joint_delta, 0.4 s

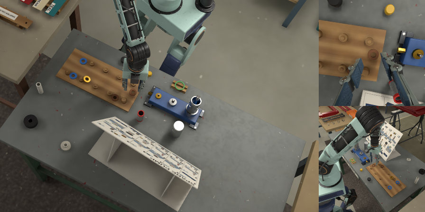R joints 26 42 58 125 -54 45 31, 390 144 68, 0 -1 -100, -62 78 -1, 46. Torso joints 353. Base. Camera 978 559 1495, -38 -18 -91, -64 75 12

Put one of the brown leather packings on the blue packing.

R469530462504449475542500
